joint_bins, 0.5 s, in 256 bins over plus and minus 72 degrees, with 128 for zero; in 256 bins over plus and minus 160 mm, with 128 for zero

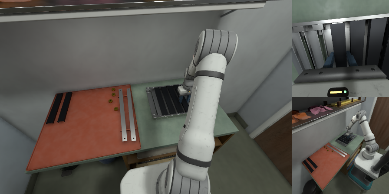R joints 26 40 103 -2 40 -23, 536 -236 849, -4 0 -100, 3 100 0, 39. Torso joints 488. Base. Camera 2 135 1519, 67 -13 -73, -19 -98 0

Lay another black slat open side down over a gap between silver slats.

128 126 128 128 130 128 98 128 128 128 128
